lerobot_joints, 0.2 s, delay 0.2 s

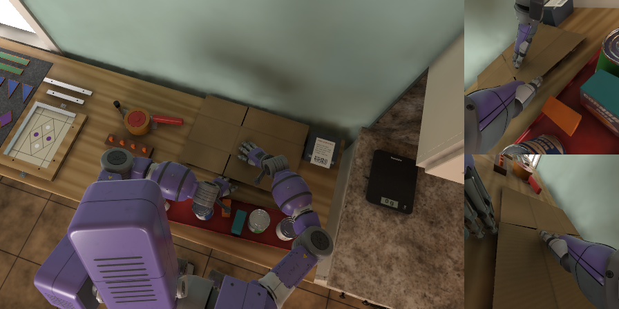R joints 77 36 -77 76 72 -46 -13, 551 -117 8, -5 -8 -100, 64 76 -10, 30, tips 56 104 75, 27 142 98, 4 156 99, -17 143 99. L joints 85 22 -96 112 44 -83 85, 367 -23 43, -31 5 -95, -94 15 31, 16, tips 55 -104 74, 24 -126 114, 6 -143 113, -16 -131 111. Torso joints 479. Base. Camera 151 -141 1219, 33 10 -94, 31 -95 1
{"right_j1.pos": 76.7, "right_j2.pos": 35.6, "right_j3.pos": -76.8, "right_j4.pos": 76.3, "right_j5.pos": 71.8, "right_j6.pos": -46.2, "right_j7.pos": -13.2, "right_grip.pos": 32, "right_thumb_x.pos": 55.5, "right_thumb_y.pos": 103.6, "right_thumb_z.pos": 74.8, "right_index_x.pos": 26.8, "right_index_y.pos": 142.3, "right_index_z.pos": 98.0, "right_middle_x.pos": 4.2, "right_middle_y.pos": 155.9, "right_middle_z.pos": 98.6, "right_ring_x.pos": -17.1, "right_ring_y.pos": 142.8, "right_ring_z.pos": 99.3, "left_j1.pos": 85.0, "left_j2.pos": 22.3, "left_j3.pos": -96.2, "left_j4.pos": 112.1, "left_j5.pos": 44.0, "left_j6.pos": -82.6, "left_j7.pos": 85.3, "left_grip.pos": 17, "left_thumb_x.pos": 55.5, "left_thumb_y.pos": -103.9, "left_thumb_z.pos": 74.2, "left_index_x.pos": 24.1, "left_index_y.pos": -126.1, "left_index_z.pos": 113.5, "left_middle_x.pos": 5.6, "left_middle_y.pos": -143.5, "left_middle_z.pos": 113.0, "left_ring_x.pos": -15.7, "left_ring_y.pos": -130.7, "left_ring_z.pos": 110.8, "t1.pos": 479.3, "forward.pos": 0.0, "left.pos": 0.0, "turn_left.pos": 0.0}

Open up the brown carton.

{"right_j1.pos": 77.6, "right_j2.pos": 33.2, "right_j3.pos": -78.6, "right_j4.pos": 72.2, "right_j5.pos": 72.4, "right_j6.pos": -51.0, "right_j7.pos": -13.5, "right_grip.pos": 17, "right_thumb_x.pos": 55.5, "right_thumb_y.pos": 103.6, "right_thumb_z.pos": 74.9, "right_index_x.pos": 27.8, "right_index_y.pos": 142.3, "right_index_z.pos": 98.5, "right_middle_x.pos": 3.3, "right_middle_y.pos": 126.1, "right_middle_z.pos": 122.8, "right_ring_x.pos": -15.2, "right_ring_y.pos": 139.6, "right_ring_z.pos": 102.7, "left_j1.pos": 83.6, "left_j2.pos": 23.4, "left_j3.pos": -100.4, "left_j4.pos": 117.5, "left_j5.pos": 25.5, "left_j6.pos": -84.3, "left_j7.pos": 92.8, "left_grip.pos": 21, "left_thumb_x.pos": 55.6, "left_thumb_y.pos": -103.8, "left_thumb_z.pos": 74.2, "left_index_x.pos": 24.3, "left_index_y.pos": -129.4, "left_index_z.pos": 110.8, "left_middle_x.pos": 4.1, "left_middle_y.pos": -153.5, "left_middle_z.pos": 101.8, "left_ring_x.pos": -15.7, "left_ring_y.pos": -130.6, "left_ring_z.pos": 110.9, "t1.pos": 478.6, "forward.pos": 0.1, "left.pos": 0.0, "turn_left.pos": 0.0}
